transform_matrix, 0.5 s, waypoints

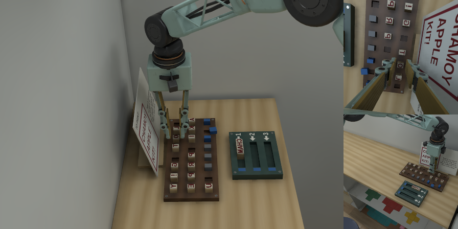R 677 739 949, -1 -1 -100, 0 100 -1, 29. Base. Camera -440 648 1850, 80 7 -60, 4 -100 -6
matrix: -1.000 0.002 -0.013 0.677 0.003 1.000 -0.012 0.739 0.013 -0.012 -1.000 0.949; gripper: 0.029
base: 0.000 0.000 0.000

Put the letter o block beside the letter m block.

matrix: -1.000 0.002 -0.008 0.677 0.002 1.000 -0.002 0.738 0.008 -0.002 -1.000 0.925
